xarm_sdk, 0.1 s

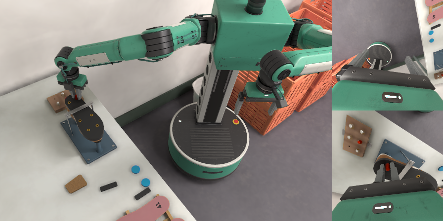R 329 -770 179, 0 1 -100, 30 96 1, 16. L 570 -96 386, 0 0 -100, 0 -100 0, 110. Base. Camera 1189 -475 1125, -64 8 -77, 3 100 7
right.set_servo_cartesian([328.6, -769.6, 178.7, 179.3, -0.3, 162.8])
right.set_gripper_position(127)
left.set_servo_cartesian([570.3, -96.4, 386.2, -179.9, 0.1, 0.1])
left.set_gripper_position(850)
base.move(0.0, 0.0, 0.0)

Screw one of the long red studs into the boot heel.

right.set_servo_cartesian([329.1, -772.5, 177.4, 179.9, 0.0, 134.8])
right.set_gripper_position(79)
left.set_servo_cartesian([570.1, -97.1, 386.3, -179.8, 0.2, 0.0])
base.move(0.0, -0.1, 0.0)
